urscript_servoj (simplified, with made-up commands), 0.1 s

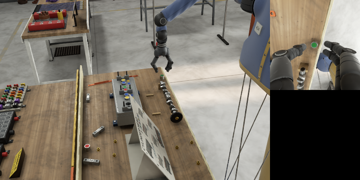R joints 95 96 -126 105 -60 -8 -89, 415 -755 74, 0 0 -100, -100 -10 0, 56, tips 0 -40 177, 15 39 178, -15 38 178. Torso joints 888. Base. Camera 873 1090 1081, -12 -84 -52, -98 17 -5
servoj([1.6616, 1.6690, -2.1921, 1.8241, -1.0555, -0.1450, -1.5450])
rq_move(162)
set_thumb([0.000, -0.040, 0.177])
set_index([0.015, 0.039, 0.178])
set_middle([-0.015, 0.038, 0.178])
set_torso([0.888])
set_base([0.000, 0.000, 0.0000])

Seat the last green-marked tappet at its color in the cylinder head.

servoj([1.6482, 1.6566, -2.2029, 1.8150, -1.0302, -0.1434, -1.5437])
rq_move(171)
set_thumb([0.000, -0.036, 0.177])
set_index([0.015, 0.034, 0.178])
set_middle([-0.015, 0.034, 0.178])
set_base([0.000, 0.000, 0.0004])
